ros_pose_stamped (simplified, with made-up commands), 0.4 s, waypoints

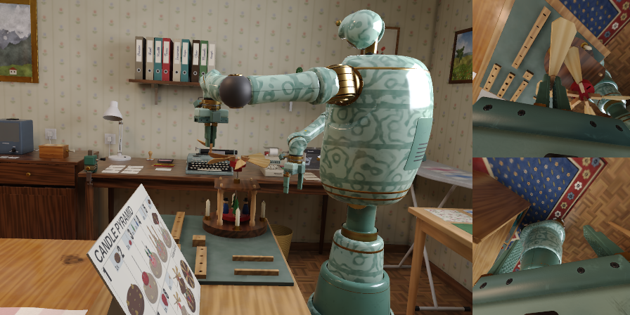R 370 -173 85, 0 1 -100, 0 -100 -1, 110. L 425 337 316, 0 0 -100, -41 -91 0, 7. Base. Camera -485 1351 483, 61 -78 -15, -78 -62 5
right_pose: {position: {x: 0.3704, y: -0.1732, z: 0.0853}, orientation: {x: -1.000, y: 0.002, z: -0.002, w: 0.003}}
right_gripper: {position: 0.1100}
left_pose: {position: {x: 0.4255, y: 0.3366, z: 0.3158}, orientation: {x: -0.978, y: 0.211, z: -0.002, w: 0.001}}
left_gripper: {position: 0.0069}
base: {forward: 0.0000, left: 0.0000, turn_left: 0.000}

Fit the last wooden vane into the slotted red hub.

right_pose: {position: {x: 0.3702, y: -0.1730, z: 0.0854}, orientation: {x: -1.000, y: 0.001, z: -0.001, w: 0.003}}
left_pose: {position: {x: 0.3792, y: 0.2622, z: 0.3235}, orientation: {x: -0.931, y: 0.365, z: 0.003, w: -0.002}}
left_gripper: {position: 0.0000}
